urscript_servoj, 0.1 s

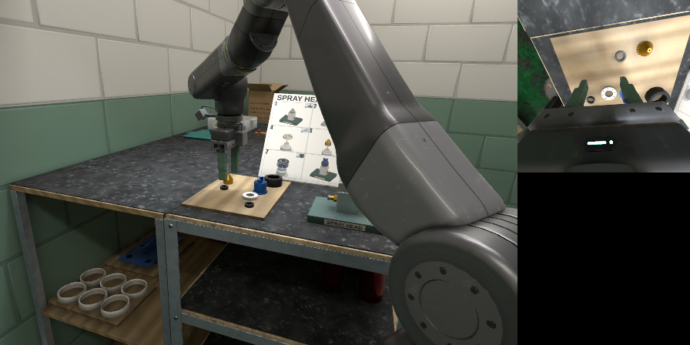R joints -22 52 57 0 70 -37, 675 175 986, 1 0 -100, 86 -51 0, 60. Torso joints 491. Base. Camera -134 236 1237, 94 -16 -30, -16 -99 3
servoj([-0.3797, 0.9074, 0.9959, 0.0000, 1.2289, -0.6518])
rq_move(116)
set_torso([0.491])
set_base([0.000, 0.000, 0.0000])

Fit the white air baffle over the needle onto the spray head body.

servoj([-0.3526, 0.8772, 1.0493, 0.0012, 1.2087, -0.9980])
set_base([0.000, 0.000, 0.0001])
